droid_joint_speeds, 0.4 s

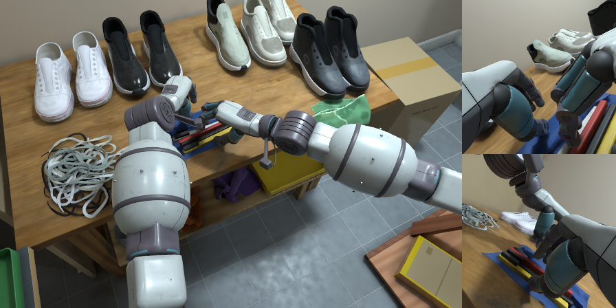R joints 46 23 -46 82 24 -17 19, 818 25 802, 44 37 -82, 73 38 57, 35, tips 21 30 153, 30 85 154, 6 86 154. L joints 55 12 -27 62 50 -39 -22, 923 48 812, 26 -28 -92, -82 44 -37, 25, tips 22 -35 153, 30 -81 154, 6 -81 154. Torso joints 521. Base. Camera 310 221 1495, 50 -25 -83, -43 -90 1

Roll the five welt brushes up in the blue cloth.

[-0.02, -0.01, 0.00, -0.03, -0.01, 0.03, -0.01, 0.70, 0.000, 0.000, 0.000, 0.000, 0.000, 0.000, 0.000, 0.000, 0.000, 0.01, -0.01, 0.00, -0.05, 0.03, 0.03, -0.05, 0.78, 0.000, 0.000, 0.000, 0.000, 0.000, 0.000, 0.000, 0.000, 0.000, 0.000, 0.000, 0.000, 0.000]
